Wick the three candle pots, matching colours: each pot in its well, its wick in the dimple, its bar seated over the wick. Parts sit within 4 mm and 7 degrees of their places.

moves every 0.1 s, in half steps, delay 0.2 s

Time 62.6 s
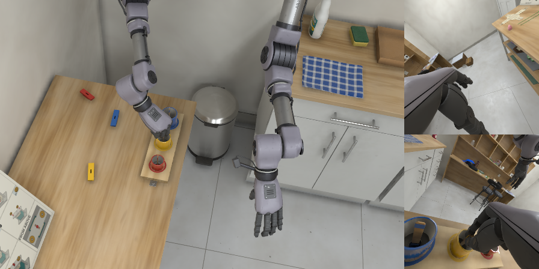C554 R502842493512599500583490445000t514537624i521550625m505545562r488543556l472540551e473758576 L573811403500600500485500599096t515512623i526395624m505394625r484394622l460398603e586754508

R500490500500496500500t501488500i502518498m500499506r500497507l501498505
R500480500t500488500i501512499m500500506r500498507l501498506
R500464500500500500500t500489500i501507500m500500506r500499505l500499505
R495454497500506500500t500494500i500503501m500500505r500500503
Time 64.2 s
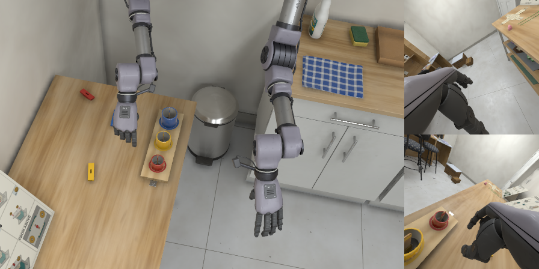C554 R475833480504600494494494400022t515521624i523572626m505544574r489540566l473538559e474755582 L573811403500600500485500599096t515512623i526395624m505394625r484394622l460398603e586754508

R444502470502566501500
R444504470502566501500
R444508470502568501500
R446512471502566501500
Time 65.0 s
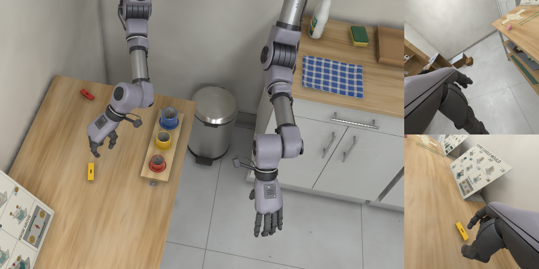C554 R452836468500600497415498447022t515521624i523572626m505544574r489540566l473538559e474764563 L573811403500600500485500599096t515512623i526395624m505394625r484394622l460398603e586754508

R465548481504568499500
R472552486504564499500
R484550491502548500500
R491542496502532500500
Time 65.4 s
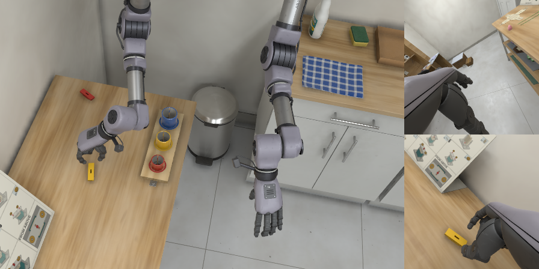C554 R443845464500600499400500492022t515521624i523572626m505544574r489540566l473538559e474767545 L573811403500600500485500599096t515512623i526395624m505394625r484394622l460398603e586754508

R498524500
R502508500500504500500
hold
R500500500
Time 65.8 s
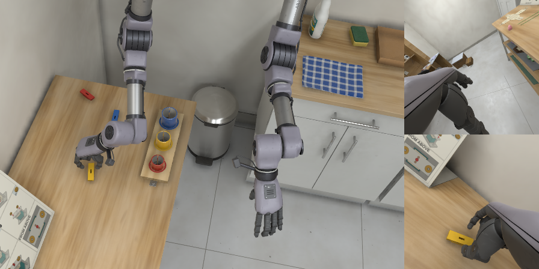C554 R442852463500600500401500512022t515521624i523572626m505544574r489540566l473538559e476768533 L573811403500600500485500599096t515512623i526395624m505394625r484394622l460398603e586754508

hold
hold
hold
R500500498
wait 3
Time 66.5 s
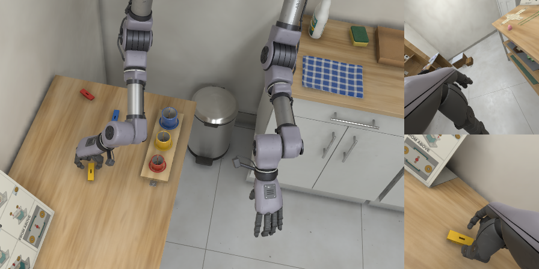C554 R442852463500600500401500512022t515521624i523572626m505544574r489540566l473538559e477768533 L573811403500600500485500599096t515512623i526395624m505394625r484394622l460398603e586754508

R499508494t500501500i500498500
R499516488t500503499i500496499
R502518489t501515497i499485496m500500498r500500498l500500499
R501516496t500502500i500499500m500500501r500500501l500500501
R500514502t500508499i499492498m500500499r500500499l500500499
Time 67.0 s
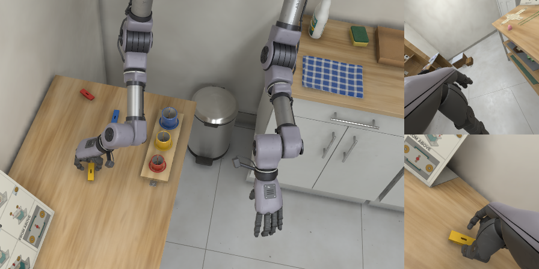C554 R441854462500600500401500512020t515522624i523570626m505544574r489540566l473538559e477768530 L573811403500600500485500599096t515512623i526395624m505394625r484394622l460398603e586754508

R500510500t500494502i501507502m500500501r500500501l500500501
R500506500
hold
hold
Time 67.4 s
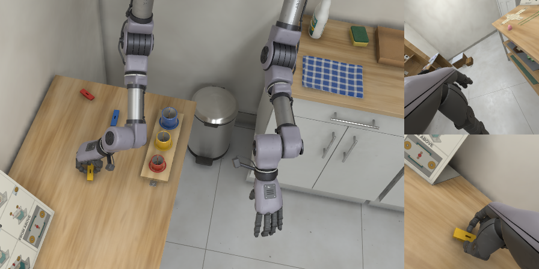C554 R442857461500600500401500512009t515529623i522563624m505544573r489540565l473538559e478768528 L573811403500600500485500599096t515512623i526395624m505394625r484394622l460398603e586754508

hold
Rt500505500i500497500
Rt499509500i499493500
Ri499490500
Rt500505500i500495500
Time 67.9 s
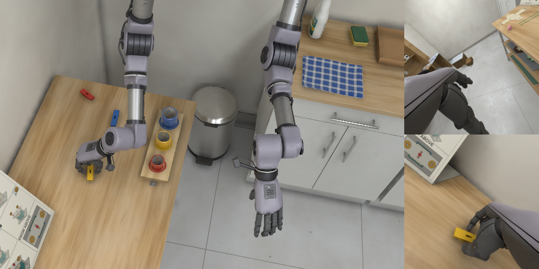C554 R442857461500600500401500512016t516525625i522568626m505544574r489540566l473538560e478768528 L573811403500600500485500599096t515512623i526395624m505394625r484394622l460398603e586754508

Rt501501499i500499499
Rt501506498i500496498r500500499l500500499
Rt501510497i499491497m500500497r500500497l500500497
Rt501512497i499488497
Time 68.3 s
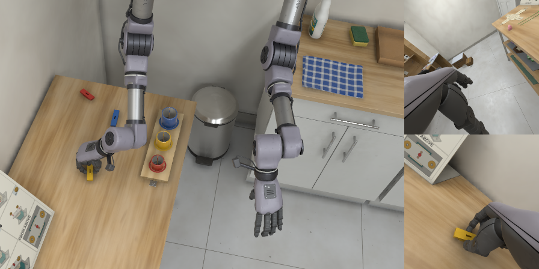C554 R442857461500600500401500512007t515531625i522563626m505544574r489540566l473538560e478768528 L573811403500600500485500599096t515512623i526395624m505394625r484394622l460398603e586754508

R500490500500496500500m500500497r500500497
R500472500500490500500m500500497r500500497l500500498
R502456501500476500500i499489496m500500497l500500498
R505446503500456500500t503511497m500500497r500500497l500500498
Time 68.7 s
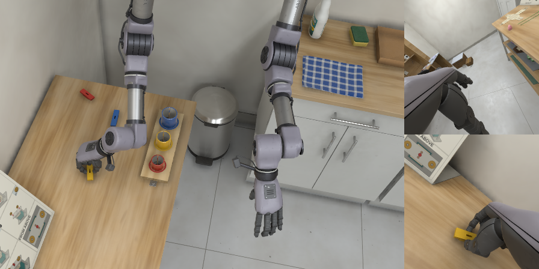C554 R442856461500600500401500511005t514533624i522562626m505544571r489540563l473538557e478768529 L573811403500600500485500599096t515512623i526395624m505394625r484394622l460398603e586754508

R512442506500442500500m500500497r500501497l500500498
R516444509500438500500
R525448511500438500500m500500497r500501498l500501498
R532452515500436500500
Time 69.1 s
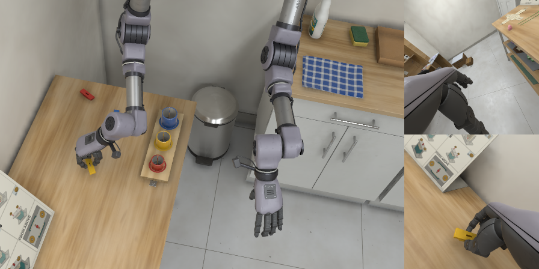C554 R443846462500600500401500483005t514532624i522561625m505544567r489540559l473538555e474767542 L573811403500600500485500599096t515512623i526395624m505394625r484394622l460398603e586754507

R541460519500438498500m500500497r500501498l500501498
R546466520500436498500
R551474523500436498500
R553480525500436500500m500501499r500501499l500501499
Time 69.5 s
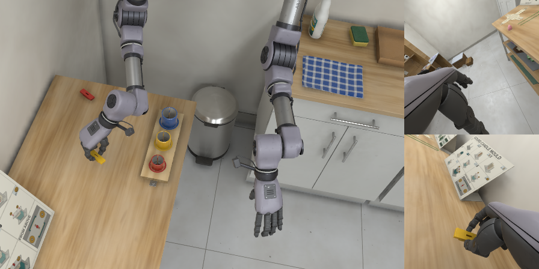C554 R449835465500600501419500442005t514532624i522561625m505544564r488541557l473538553e470764558 L573811403500600500485500599096t515512623i526395624m505394625r484394622l460398603e586754507

R555488524500438500500
R555492526500438498500
R555496526500438498500
R555498526500438498500
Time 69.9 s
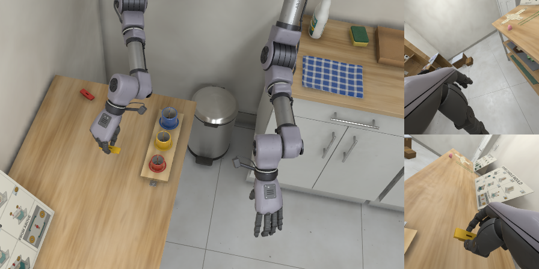C554 R460831470499600501454500411005t514532624i522561625m505545562r488543555l472539551e470760570 L573811403500600500485500599096t515512623i526395624m505394625r484394622l460398603e586754507

R557500526500438498500
R555502526500438498500
R555502526501436498500
R557502526501436498500
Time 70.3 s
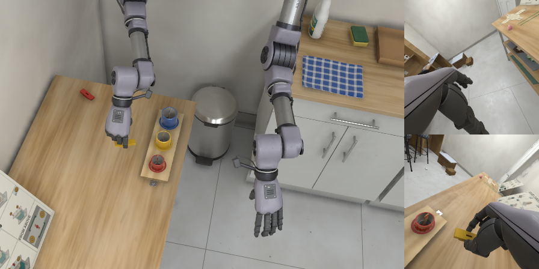C554 R472830475499600500497500400005t514532624i522561625m505545562r488543555l472540551e471757577 L573811403500600500485500599096t515512623i526395624m505394625r484394622l460398603e586754507

R557502524501438498500
R555504526501438498500
R557504526502436500500
R557504526502436500500
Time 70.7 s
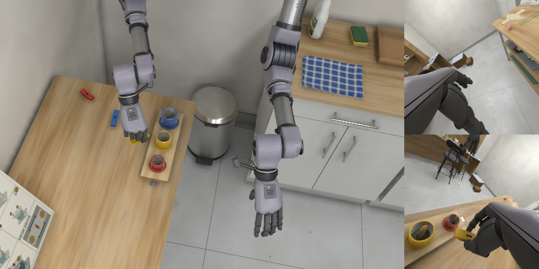C554 R484830480499600500541500409005t514532624i522561625m505545562r488543555l472540551e471756578 L573811403500600500485500599096t515512623i526395624m505394625r484394622l460398603e586754508

R559504525501436498500
R557506526501436498500
R551510523501446498500
R541514517503464497500
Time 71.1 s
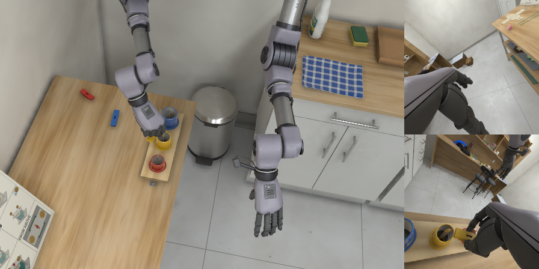C554 R495830486499600499577500436005t514532624i522561625m505545562r488543555l472540551e473758576 L573811403500600500485500599096t515512623i526395624m505394625r484394622l460398603e586754508

R525514513504480499500
R512508506502492500500
hold
hold
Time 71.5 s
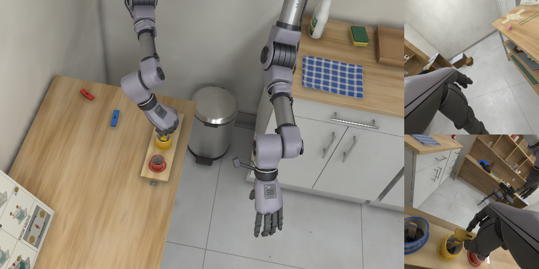C554 R504833490500600500592500461005t514532624i522561625m505545562r488543555l472540551e479761573 L573811403500600500485500599096t515512623i526395624m505394625r484394622l460398603e586754508

hold
hold
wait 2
R492504510500504498500
R484510520499506496500
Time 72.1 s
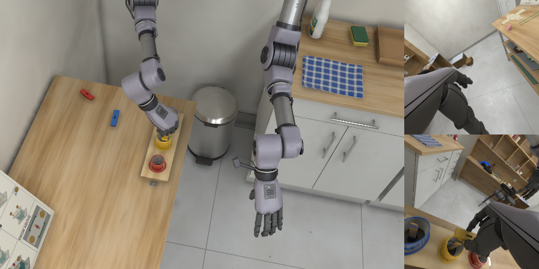C554 R504833490500600500592500461005t514532624i522561625m505545562r488543555l472540551e479761573 L573811403500600500485500599096t515512623i526395624m505394625r484394622l460398603e586754508

R486516518
R495518505
R502522500
R502526500
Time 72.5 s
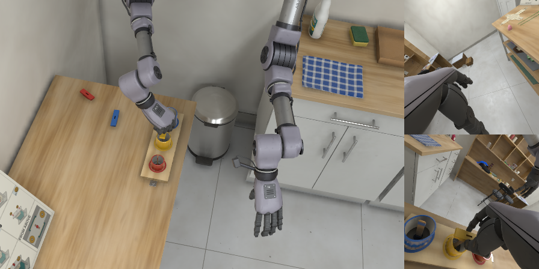C554 R502835493502600500591498459005t514532624i522561625m505545562r488543555l472540551e476759575 L572811403500600500485500599096t515512623i526395624m505394625r484394622l460398603e586754508

R500528500
R500526500
R500520500
R500512500
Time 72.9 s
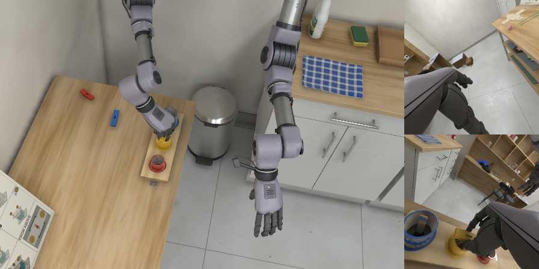C554 R502840493502600500591498459005t514532624i522561625m505545562r488543555l472540551e476760573 L573811403500600500485500599096t515512623i526395624m505394625r484394622l460398603e586754508

Rt504511497l500501500
hold
R500500500
hold
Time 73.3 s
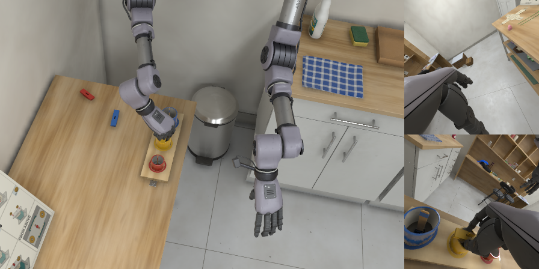C554 R502843493502600500591498459005t514532624i522561625m505545562r488543555l472540551e477761572 L573811403500600500485500599096t515512623i526395624m505394625r484394622l460398603e586754508

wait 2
Rt501506498i499494498
R500498500500498500500t499500500i500499500
Rt500499500i500501500
R500496500
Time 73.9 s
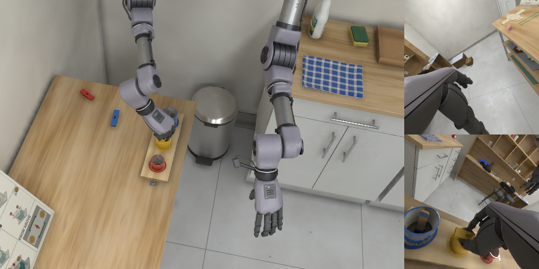C554 R502843493502600500591498459006t515532624i522562625m505545562r488543555l472540551e477761572 L573811403500600500485500599096t515512623i526395624m505394625r484394622l460398603e586754508

R500496500500498500500t501499500i500501500
Ri500501500
R500498500t500495500i500505500m500500501r500500501
R500496500500498500500t500492500i501508500m500499505r500498505l500498504
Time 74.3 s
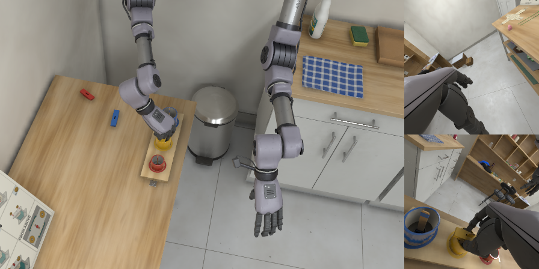C554 R502842493502600500592498461009t515530625i522564626m505545562r488543555l472540551e477761572 L573811403500600500485500599096t515512623i526395624m505394625r484394622l460398603e586754508

R500490500t500492500m500498507r500497506l501497506
R500482500m500498508r500497507
R500472500m500500506r500499506l500499504
R500466500m500501505l500500503
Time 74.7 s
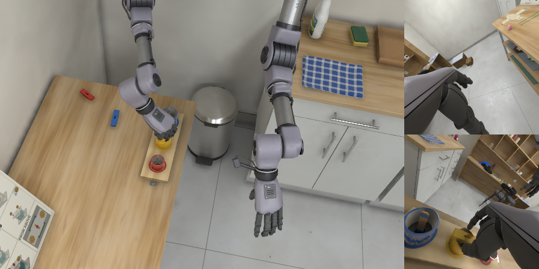C554 R502841493502600500592498461019t515522625i523571626m505543568r489540560l473538556e476761572 L573811403500600500485500599096t515512623i526395624m505394625r484394622l460398603e586754508

R500454500
R500444500r500500501
R500448500
R500462500
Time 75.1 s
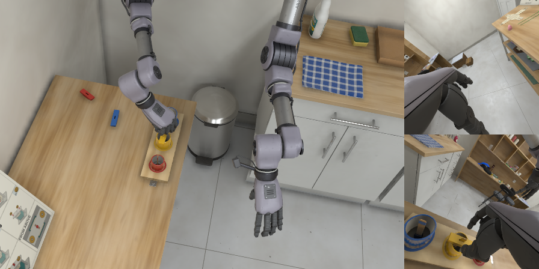C554 R502832493502600499592498461021t515521625i523572626m505544574r489540565l473538559e475759575 L573811403500600500485500599096t515512623i526395624m505394625r484394622l460398603e586754508

R500480500
hold
hold
hold
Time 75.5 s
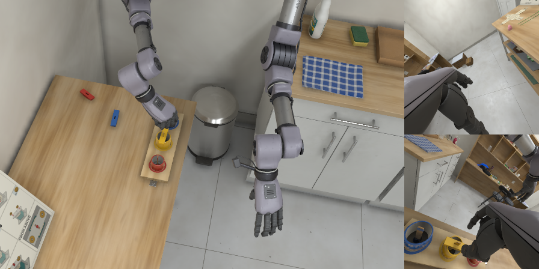C554 R502826493502600500592498461021t515521625i523572626m505544574r489540566l473538559e474758577 L573811403500600500485500599096t515512623i526395624m505394625r484394622l460398603e586754508

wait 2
B495506495
B487517487
B478529477
B471539470
B466546464
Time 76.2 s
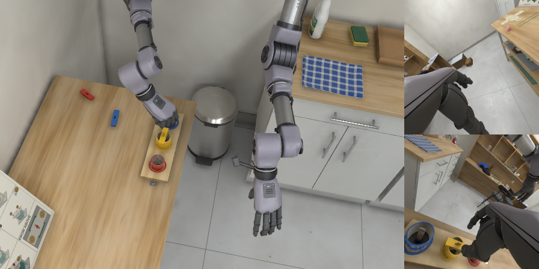C554 R503825495501600499592498460021t515521625i523572626m505544574r489540566l473538559e477758581 L572811405500600500487500599096t515512623i526395624m505394625r484394622l460398603e588754509

B464549462
B464550461
B467546464
B472539470
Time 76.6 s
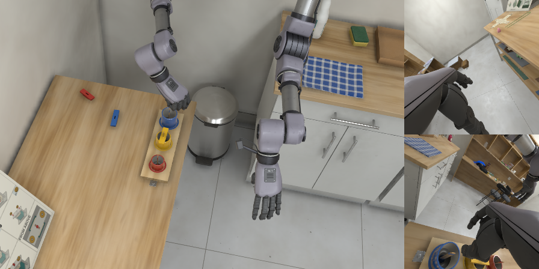C554 R514826515502600499587498451021t515521625i523572626m505544574r489540566l473538559e495758603 L574811419500600500496500600096t515512623i526395624m505394625r484394622l460398603e599754521

B479529478
B487517486
hold
hold
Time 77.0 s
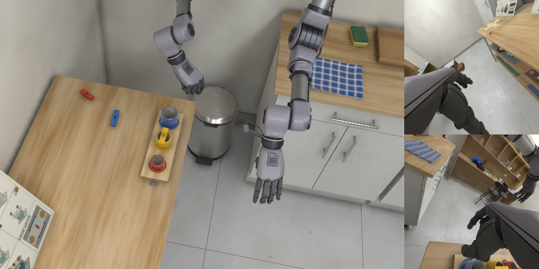C554 R526826533502600499582498443021t515521625i523572626m505544574r489540566l473538559e515758621 L577811431500600500505500600096t515512623i526395624m505394625r484394622l460398603e611754530

hold
hold
hold
hold
